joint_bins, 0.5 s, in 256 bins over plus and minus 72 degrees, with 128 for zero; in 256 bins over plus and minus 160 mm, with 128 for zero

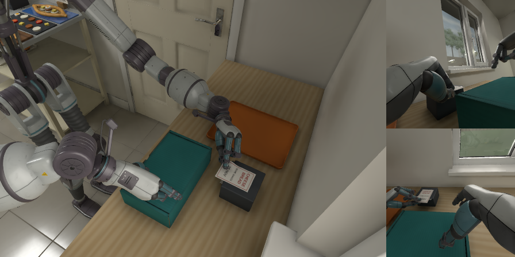R joints 35 45 -36 110 38 -57 67, 685 -168 146, 10 53 -84, 97 -22 -2, 76, tips 21 -7 153, 21 123 154, 9 54 93. L joints 38 17 -26 63 -55 39 105, 819 25 82, 30 -80 -52, -61 26 -75, 0, tips 20 -47 153, 25 -63 155, 8 -54 89. Torso joints 562. Base. Camera 919 -466 783, -28 61 -74, 89 45 3

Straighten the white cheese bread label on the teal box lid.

128 128 128 128 128 128 128 161 129 128 128 128 127 128 128 128 128 128 128 128 128 128 128 128 0 129 128 128 128 128 128 128 128 123 128 128 128 128
